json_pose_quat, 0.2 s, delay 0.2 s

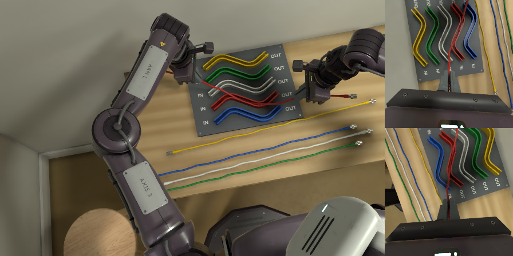R 491 -152 125, 7 30 -95, 97 -23 0, 4. L 604 134 126, -7 -30 -95, -98 22 0, 4. Base. Camera 110 169 1112, 32 1 -95, -16 -98 -6
{"right": {"position": [0.491, -0.152, 0.125], "rotation": [0.096, -0.776, -0.612, -0.120], "gripper": 0.004}, "left": {"position": [0.604, 0.134, 0.126], "rotation": [0.122, 0.616, -0.772, 0.097], "gripper": 0.004}, "base": [0.000, 0.000, 0.000]}

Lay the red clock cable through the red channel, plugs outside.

{"right": {"position": [0.535, -0.150, 0.122], "rotation": [0.075, -0.734, -0.670, -0.083], "gripper": 0.000}, "left": {"position": [0.560, 0.133, 0.121], "rotation": [0.087, 0.673, -0.730, 0.079], "gripper": 0.000}}
